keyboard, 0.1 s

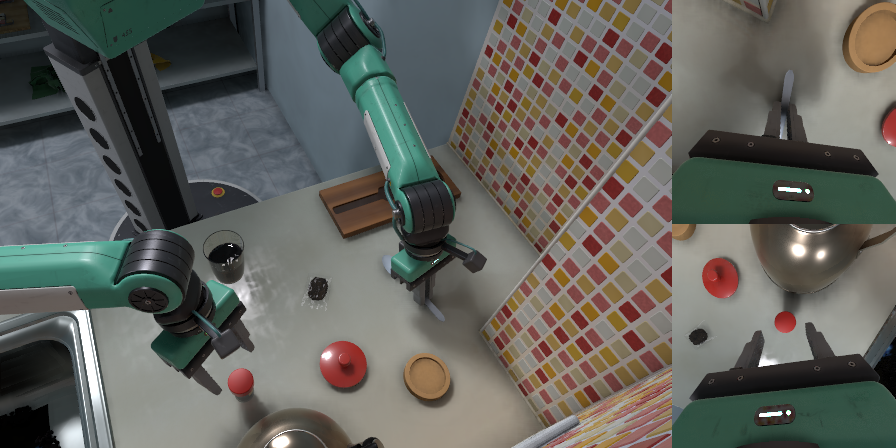R -108 651 217, 29 94 -18, -53 1 -85, 62. L 207 740 382, 18 96 -22, -78 0 -62, 10. Base. Camera 755, 5 81 58, 100 -7 0

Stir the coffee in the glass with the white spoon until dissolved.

L> x3
